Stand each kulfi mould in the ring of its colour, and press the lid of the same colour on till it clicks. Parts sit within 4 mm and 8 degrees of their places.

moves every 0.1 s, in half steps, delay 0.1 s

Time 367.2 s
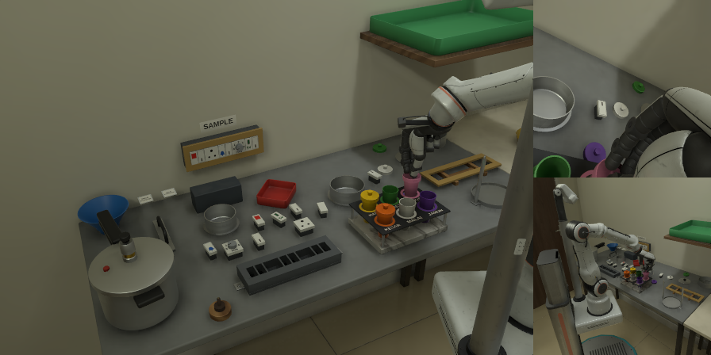C531 R591674537500600500491500600002t523555677i533578677m508579678r486561579l469559573e638570417

hold
hold
hold
hold
R501514499
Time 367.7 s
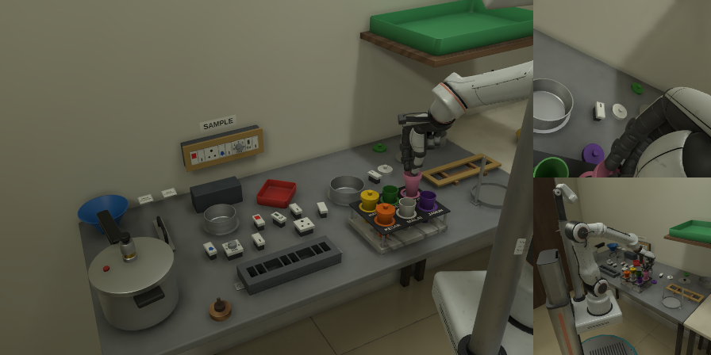C531 R591673537500600500491500600002t522555677i533578678m508579678r486561579l469559573e639570416

R501530499t499508497i499496498m500496498
R500536500t500503499i500499499m500499499
R500530500t500499500i500501500m500501500
R501516499t500499500i500502500m500501500
R501504499t500498500i500502500m500502500
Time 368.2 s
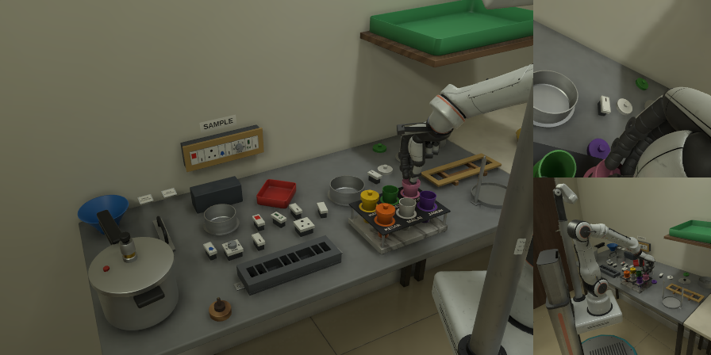C531 R591679537500600500491500600004t522554677i533579677m508579678r486561579l469559573e637569419

Rt500497500i500503500m500503500
Rt500494500i500506500m500506500r500499502l500499502
Rt499493500l500500504
Rt499493500i500503501r500497508l501497507
R503494500t499495500r500498505l502496506
